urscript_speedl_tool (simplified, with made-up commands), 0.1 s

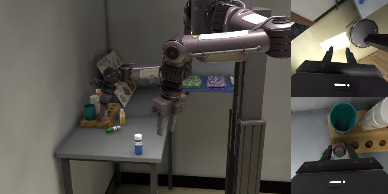R -229 619 1576, -26 96 4, 15 0 99, 48. L 55 456 1005, -12 98 12, 71 0 70, 41. Base. Camera 688, -1 32 95, 100 2 0

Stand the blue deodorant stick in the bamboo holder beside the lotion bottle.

right: speedl(in_tool([-0.003, -0.002, -0.047, 0.00, 0.00, 0.00]), a=5)
right: rq_move(143)
left: speedl(in_tool([0.000, 0.000, 0.000, 0.00, 0.00, 0.00]), a=5)
left: rq_move(160)
set_base([0.000, 0.000, 0.00])
